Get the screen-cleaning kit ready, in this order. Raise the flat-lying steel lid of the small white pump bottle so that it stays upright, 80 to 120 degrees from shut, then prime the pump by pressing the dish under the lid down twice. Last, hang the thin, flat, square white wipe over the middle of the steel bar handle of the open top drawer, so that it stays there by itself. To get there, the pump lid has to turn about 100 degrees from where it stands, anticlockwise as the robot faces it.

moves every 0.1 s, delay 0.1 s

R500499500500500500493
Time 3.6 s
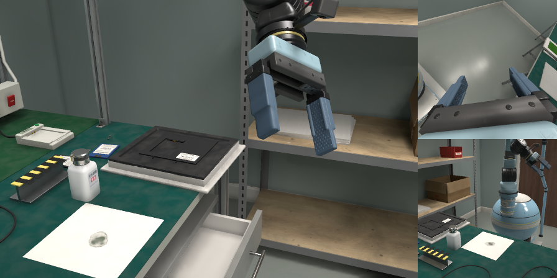C524 R521553369506565424421457457094e612459432

R492503511500503499500
R480509529500508497487
R471513541500512496500
R469515544499513495493
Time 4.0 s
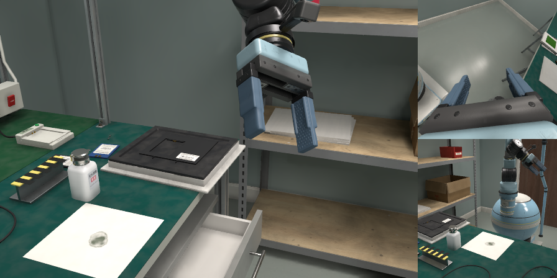C524 R515556377502564424417459463081e609459433

R468515544499513495500
R468515544500513496494
R469514543500513496500
R469515544500513495493
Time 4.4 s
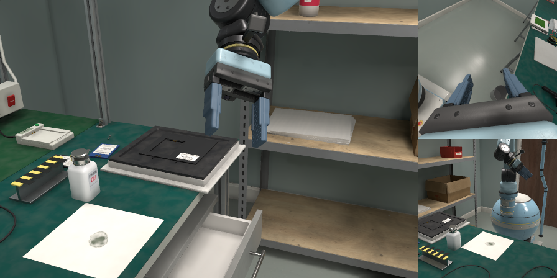C524 R502562396492564424409465480068e600462436

R469515545500513495500
R469515544500512496493
R469515544500513496500
R469515544500513496494
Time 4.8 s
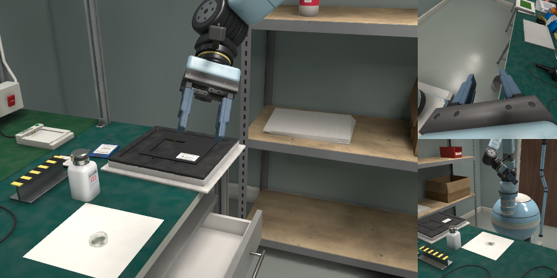C524 R488569415483565426404471497054e588466440

R469514544500513496500
R469515544500513496493
R469515544500513495500e472516509
R469514545500513495494
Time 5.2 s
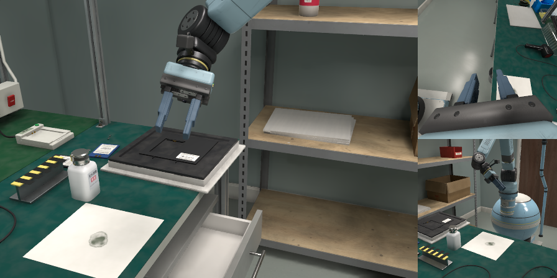C524 R475576433473566430404478516041e577472445

R469515543500513496500
R470515545500513496493
R469515545500513496500
R469514545500513496493
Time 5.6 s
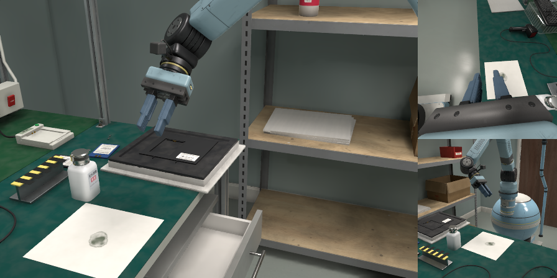C524 R461583452466568435407485533028e565479450

R470515544500513496500
R470515544499513496494
R469515545499513496500
R469515545500513496494e474527512
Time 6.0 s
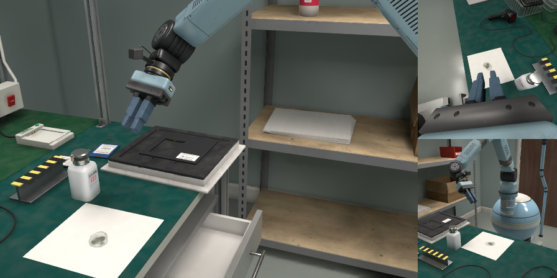C524 R448590471458570442414491550015e555489457

R470515544500513496500
R470514545500513496493
R470514546500513496500
R470514544500513496500
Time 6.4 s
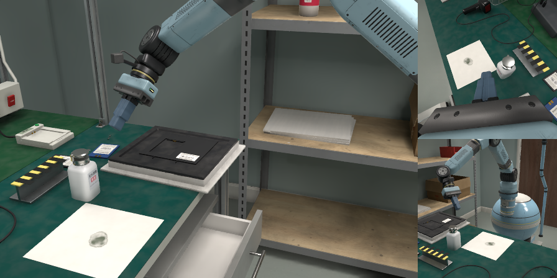C524 R434597491453573450425497566000e544501463

R476511535500511497500
R486506521500506498500
R494501508500503499500
hold
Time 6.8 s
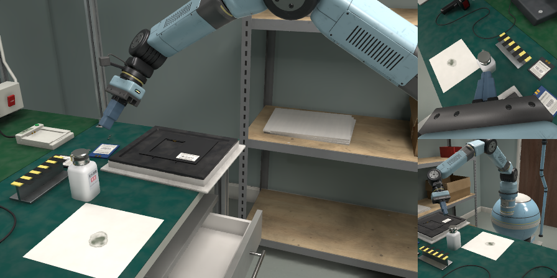C524 R425602503451575455433500574000e537513469

hold
hold
R501498500
hold
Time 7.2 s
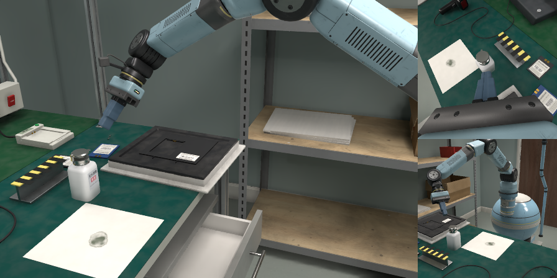C524 R425602504450575456434500575000e537513469

R501497500
R501496499
hold
R501497500
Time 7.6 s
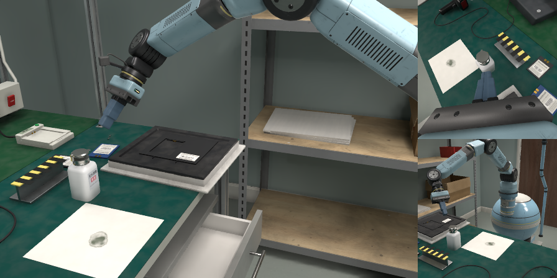C524 R425601503450575456434500575000e537513469

hold
R501498500
R501501499
R498512493
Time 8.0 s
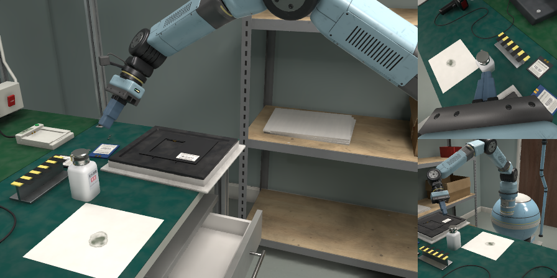C524 R425601504450575456434500575000e537513469

R495525487
R493533484e488515493
R493531485
R493519488
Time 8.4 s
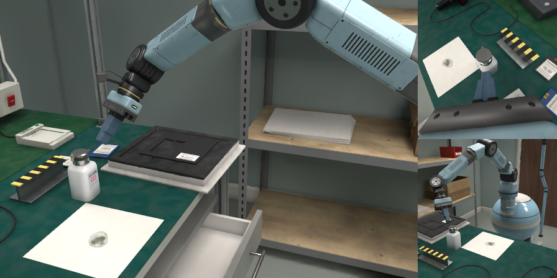C524 R423612498451575456434500575000e534517468

R495507494
R495500494501500500500
R495499495
R496493496
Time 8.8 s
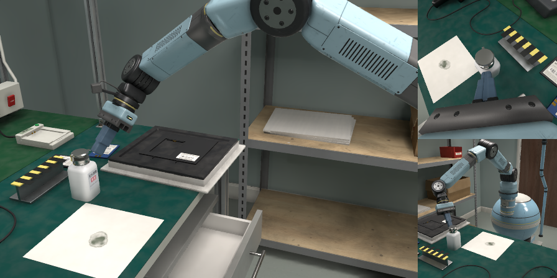C524 R420616495451575456434500575000e531520466

R499488499
R498483497
R496481496
R493481493
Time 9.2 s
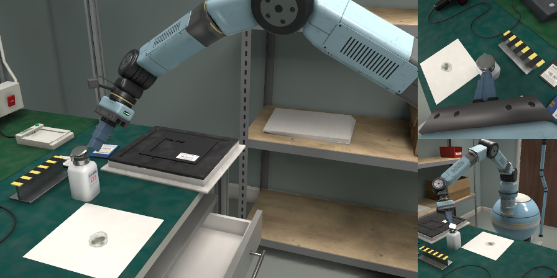C524 R418611494451575456434500575000e532518465

R491483491
R488486488
R486488487
R486492487
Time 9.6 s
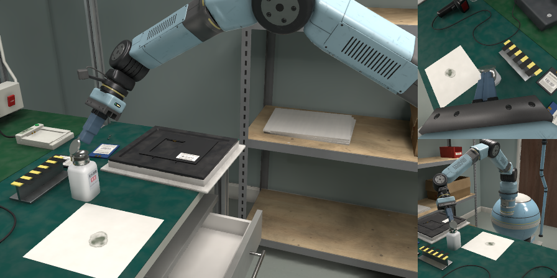C524 R414606490451575457434500575000e531518463

R488495489
R492498492
R496500496
R503504503
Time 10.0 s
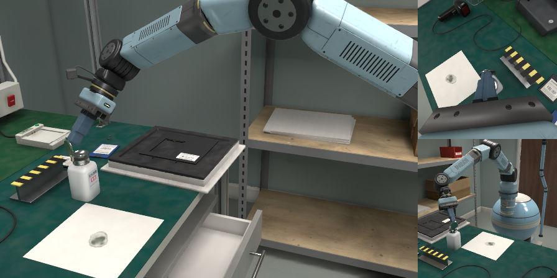C524 R410605486451575456434500575000e530521461

R509508508
R509506507
hold
hold
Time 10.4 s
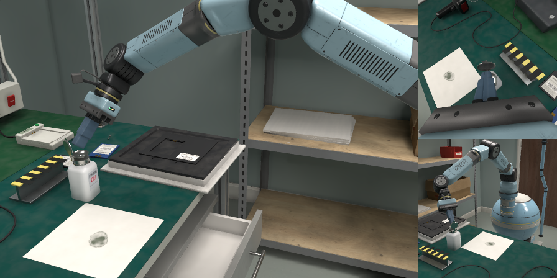C524 R412608488451575456434500575000e530521462

hold
R500507499
R500516500
R501521500
